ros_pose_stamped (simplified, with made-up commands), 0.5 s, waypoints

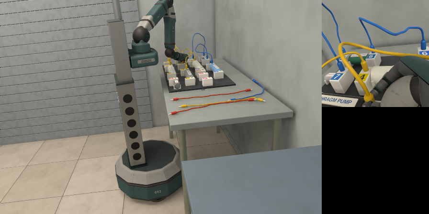R 425 309 889, 15 79 -59, 98 -20 -3, 1, tips 16 36 124, 16 59 125, 6 45 63. Base. Camera -169 -1700 1371, 16 91 -39, 97 -22 -10
pose: {position: {x: 0.4247, y: 0.3089, z: 0.8887}, orientation: {x: -0.696, y: -0.559, z: -0.343, w: 0.294}}
gripper: {position: 0.0006}
thumb: {thumb_x: 0.0163, thumb_y: 0.0361, thumb_z: 0.1235}
index: {index_x: 0.0158, index_y: 0.0587, index_z: 0.1245}
middle: {middle_x: 0.0065, middle_y: 0.0446, middle_z: 0.0627}
base: {forward: 0.0000, left: 0.0000, turn_left: 0.000}

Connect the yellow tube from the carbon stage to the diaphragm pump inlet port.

pose: {position: {x: 0.4237, y: 0.3086, z: 0.8741}, orientation: {x: -0.696, y: -0.560, z: -0.340, w: 0.294}}
gripper: {position: 0.0000}
thumb: {thumb_x: 0.0189, thumb_y: 0.0642, thumb_z: 0.1106}
index: {index_x: 0.0216, index_y: 0.0317, index_z: 0.1115}
middle: {middle_x: 0.0064, middle_y: 0.0447, middle_z: 0.0627}
base: {forward: -0.0001, left: 0.0000, turn_left: 0.000}
